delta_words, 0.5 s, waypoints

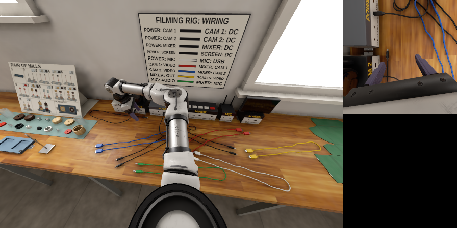R -219 516 529, 35 94 4, 10 0 -100, 80. Base. Camera 1461, 0 70 72, 100 0 0

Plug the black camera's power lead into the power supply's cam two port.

R right 12 down 14 away 25 cw 12 B500500500
